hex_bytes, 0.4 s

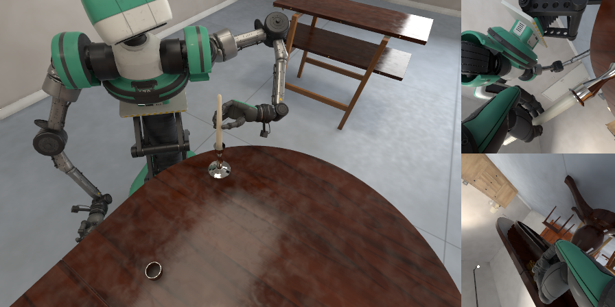R -517 884 333, 11 -79 -60, 11 61 -78, 0, tips 21 44 80, 17 48 124, 6 43 74, -10 40 66, -22 38 59. L -17 551 586, -64 -8 -76, 76 3 -65, 17, tips 3 -27 124, 21 -59 126, 4 -59 126, -13 -58 123, -28 -55 109. Camera 1538, 3 76 65, 100 -3 0

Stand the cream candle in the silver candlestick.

800800800800800800FFF800800800800800800800800800800800800800800800800800800800800800A9A87382A8007FF76A7F58007847F280D76A7F380075B800
